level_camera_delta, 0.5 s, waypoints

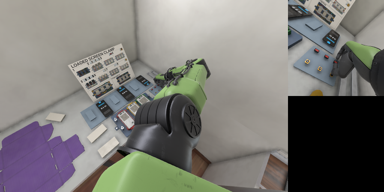R 123 688 645, -3 100 4, -69 -5 73, 8, tips 17 31 106, 18 64 108, 6 43 74, -10 40 66. Base. Head -68 53. Camera 698, 0 79 61, 100 0 0

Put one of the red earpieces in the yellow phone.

R500501499500500500493t500505500i500495500m500500500r500500500 B500500500 E501500
